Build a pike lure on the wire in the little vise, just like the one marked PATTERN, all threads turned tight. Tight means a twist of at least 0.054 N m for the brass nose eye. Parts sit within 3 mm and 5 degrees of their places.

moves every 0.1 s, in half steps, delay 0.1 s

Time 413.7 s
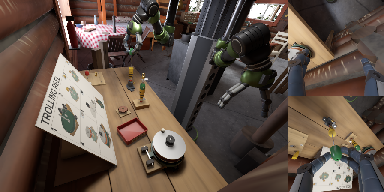C536 R486557433493591459590488458021t500480646i512520647m488516646e545553508 L596571338492596474597501474126t500575645i512426647m488426647e612553430

R499522501500500494500
R500520503
R500518503
R503518503
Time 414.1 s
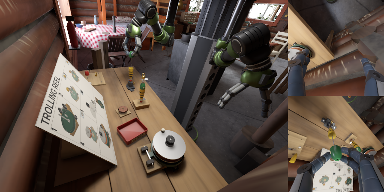C536 R486561433496591459590485458021t500480646i512520647m488516646e545553509 L596571338492596474597501474126t500575645i512426647m488426647e613553430

R501522501
R501530501
R501546501
R500560503
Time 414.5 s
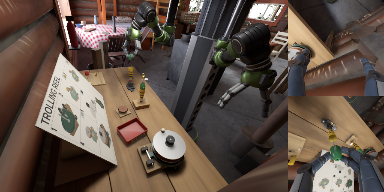C536 R486566433496591459590485458021t500480646i512520647m488516646e547554511 L596571338492596474597501474126t500575645i512426647m488426647e613553430

R501562504
R501554504
R503540503
R501528501
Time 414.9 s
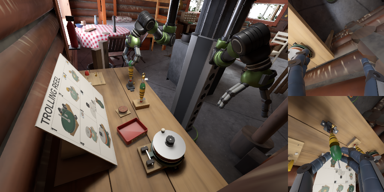C536 R486575433496591459590485458021t500480646i512520647m488516646e549554514 L596571338492596474597501474126t500575645i512426647m488426647e612553430

R501514501500500500500
hold
hold
hold
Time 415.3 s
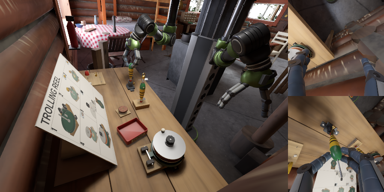C536 R486578433496591459590485458021t500480646i512520647m488516646e550554516 L596571338492596474597501474126t500575645i512426647m488426647e612553430

Rt500503499i500496499
Rt500501500i500499500
Rt500499500i500501500m500501500
Rt500498500i500502500m500503500
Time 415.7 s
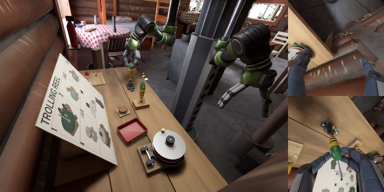C536 R486578433496591459590485458022t500480646i512521647m488516646e550554516 L596571338492596474597501474126t500575645i512426647m488426647e612553430

Rt500496500i500503500m500504500
Rt500495500i500504500m500505500
Rt500493500i500505500m500508501
Rt500495500
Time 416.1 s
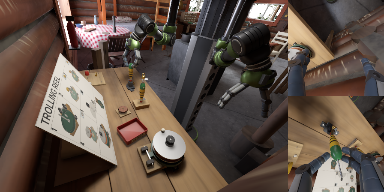C536 R486578433496591459590485458032t500475646i512524647m488521646e550554516 L596571338492596474597501474126t500575645i512426647m488426647e612553430

hold
Rm500503500
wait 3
R504492507
R508484517
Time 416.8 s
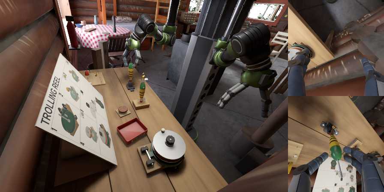C536 R486578433496591459590485458038t500472646i512527647m488527646e550554516 L596571338492596474597501474126t500575645i512426647m488426647e612553430

R514470531
R514460548
R490452564
R457454573500502500500
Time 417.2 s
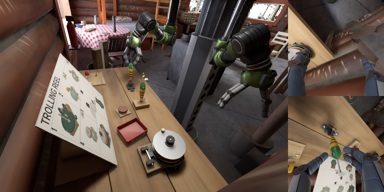C536 R488573438496591459590485458038t500472646i512527647m488527646e552553519 L596571338492596474597501474126t500575645i512426647m488426647e612553430

R420468570500510500500
R398486556500520500500
R388514526499538501500
R387538496497554503500
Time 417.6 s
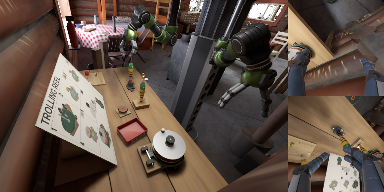C536 R477568448494591459588485454038t500472646i512527647m488527646e551554516 L596571338492596474597501474126t500575645i512426647m488426647e612553430

R390556474499566504500
R396566463499572504500
R398568457499574504500
R398570454496574504500
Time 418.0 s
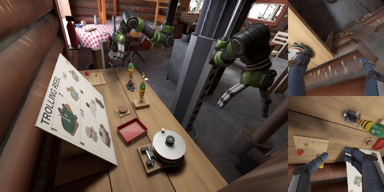C536 R458576446480590462567485428038t500472646i512527647m488527646e542553508 L596571338492596474597501474126t500575645i512426647m488426647e612553430

R398568454496576504500
R397568456497576503500
R397568456497574503500
R401566457497570503500
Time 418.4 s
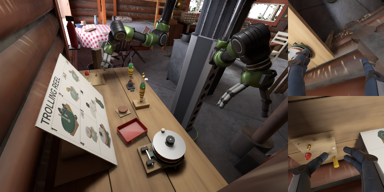C536 R440588438464589473531484406038t500472646i512527647m488527646e528549495 L596571338492596474597501474126t500575645i512426647m488426647e613553430

R413560466499560504500
R427550474497546503500
R449538486499528501500
R468526496
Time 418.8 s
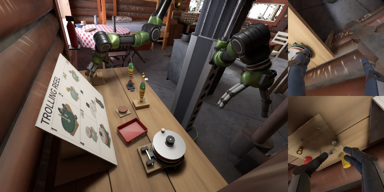C536 R423600431455588487494483402038t500472646i512527647m488527646e509537478 L596571338492596474597501474126t500575645i512426647m488426647e613553430

R484514501500506500500
hold
hold
hold
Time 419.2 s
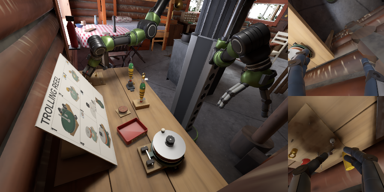C536 R420603431454588489489483402038t500472646i512527647m488527646e507535477 L596571338492596474597501474126t500575645i512426647m488426647e613553430

hold
Rt500498500i500503500m500502501
Rt500487503i500514503m500514504
Rt500470503i500530503m500528503
Rt500460500i500536501m500541500
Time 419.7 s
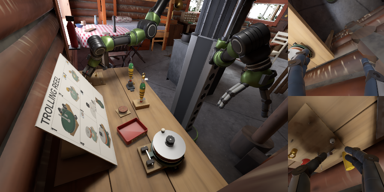C536 R420603431454588489489483402062t500460649i512539650m488539650e507535476 L596571338492596474597501474126t500575645i512426647m488426647e613553430

Rt500468498i500534497m500532498
Rt500479496i500522496m500523496
Ri500512497
hold
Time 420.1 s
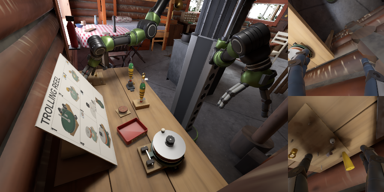C536 R420603431454588489489483402126t500427646i512572647m488572647e507535476 L596571338492596474597501474126t500575645i512426647m488426647e613553430

hold
Rt500508500i500492500m500492500
Rt500512500i500488500m500488500
Rt500511500m500489500
Rt500510499i500490499m500490499
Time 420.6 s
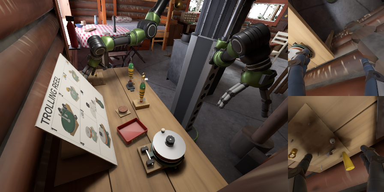C536 R420603431454588489489483402113t500434646i512564647m488564647e507535476 L596571338492596474597501474126t500575645i512426647m488426647e613553430

Rt500511499i500490499m500489499
Rt500511500i500489500m500489500
Rt500512500i500488500m500488500
Rt500512496i500488497m500487496
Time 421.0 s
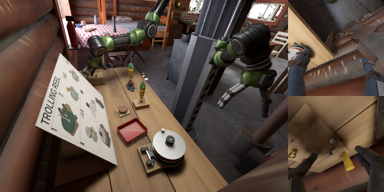C536 R420603431454588489489483402092t500445645i512554646m488554646e507535476 L596571338492596474597501474126t500575645i512426647m488426647e613553430

Rt500512493i500488494m500488493
Rt500513487i500487487m500487486
Rt500513487i500488486m500488487
Rt500511491i500489490m500489491
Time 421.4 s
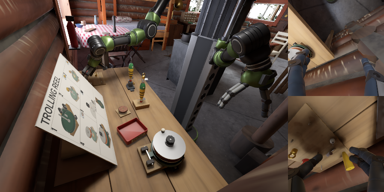C536 R420603431454588489489483402061t500460639i512538641m488538640e507535476 L596571338492596474597501474126t500575645i512426647m488426647e613553430

Rt500511495i500490495m500490496
Rt500509498i500490499m500490499
Rt500509500i500491500
Rt500505498i500497499m500496499
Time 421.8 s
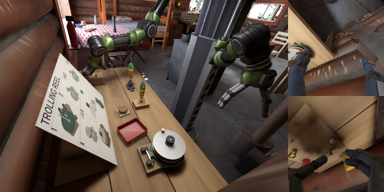C536 R420603431454588489489483402034t500474630i512525631m488525631e507535476 L596571338492596474597501474126t500575645i512426647m488426647e613553430

Rt500503500i500497500m500497500
Rt500503498i500497499m500497499
Rt500509495i500492497m500493497
Rt500501500i500499500m500499500
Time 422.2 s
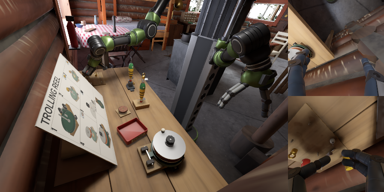C536 R420603431454588489489483402020t500481628i512518630m488518630e507535476 L596571338492596474597501474126t500575645i512426647m488426647e613553430

Rt500505498i500496499m500496499
Rt500496503i500502502m500502502
Rt500502500i500497500m500498500
Rt500498502i500501501m500501501
R500502500
R501508499
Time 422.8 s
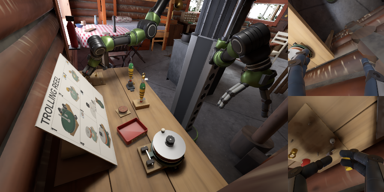C536 R420603431454588489489483402016t500483628i512516630m488516630e507535476 L596571338492596474597501474126t500575645i512426647m488426647e613553430

R501520499t500499501
R500530500
R501534501
R501530501499498501500
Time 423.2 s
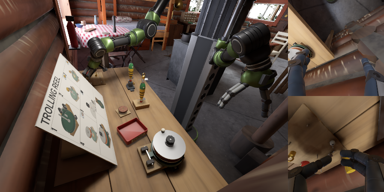C536 R419606430454588489489483402018t500482629i512517630m488517630e506534475 L596571338492596474597501474126t500575645i512426647m488426647e613553430

R503522503
hold
R503504503500500500500
R501500501
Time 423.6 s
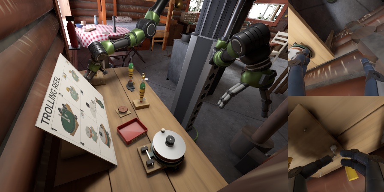C536 R420610430454588489490482402018t500482629i512517630m488517630e505534475 L596571338492596474597501474126t500575645i512426647m488426647e613553430

hold
hold
hold
hold
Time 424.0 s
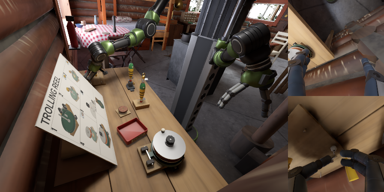C536 R420610430454588489490482402018t500482629i512517630m488517630e505533475 L596571338492596474597501474126t500575645i512426647m488426647e613553430

R500502503
R500508503
R500516503
R501520501
R503520503
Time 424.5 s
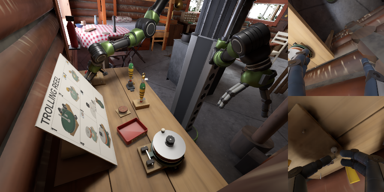C536 R419613430454588489490482402018t500482629i512517630m488517630e504532474 L596571338492596474597501474126t500575645i512426647m488426647e613553430

R501514501
R503508503
hold
hold
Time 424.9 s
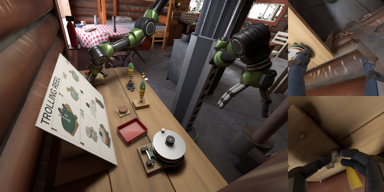C536 R420615430454588489490482402018t500482629i512517630m488517630e504532474 L596571338492596474597501474126t500575645i512426647m488426647e613553430

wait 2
Rt500505500i500495500m500496500
R501500501500502500500
Rt500505500m500495500
R501500501t500505500i500495500m500495500
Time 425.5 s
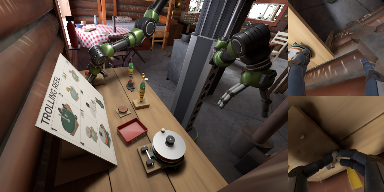C536 R420615430454588489489482402011t500486629i512513631m488514630e503531473 L596571338492596474597501474126t500575645i512426647m488426647e613553430

R501500501t500499500i500500501m500495500
Rt500499500i500501500m500495500
R501502501i500500499m500495500
Rm500495501
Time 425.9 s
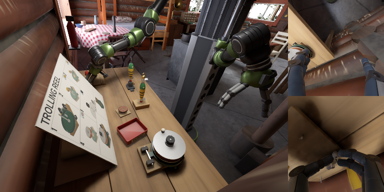C536 R420615430454588489489482402008t500486630i512513631m488509630e503531473 L596571338492596474597501474126t500575645i512426647m488426647e613553430

Rt500501500m500501500
Rt500503499i500497499m500500499
hold
Rm500499499
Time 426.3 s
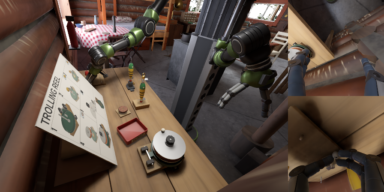C536 R420615430454588489489482402006t500487629i512513630m488508630e503531473 L596571338492596474597501474126t500575645i512426647m488426647e613553430

R500490503
R503478503500498500500
R511456503500494500500
R525438503500486500500
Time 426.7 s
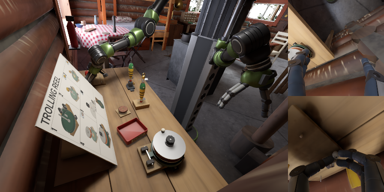C536 R420612430454588489490483402006t500488629i512513631m488507630e505533474 L596571338492596474597501474126t500575645i512426647m488426647e613553430

R554424503500472500500
R581416505500458500500
R599412506500448500500
R606410508500444500500
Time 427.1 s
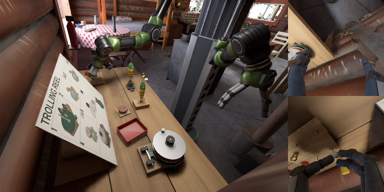C536 R431599430458588480510482402006t500488629i512513631m488507630e518544485 L596571338492596474597501474126t500575645i512426647m488426647e613553430

R609410508500442500500
R609410508500442500500
R609410505500442500500
R609410505500442500500
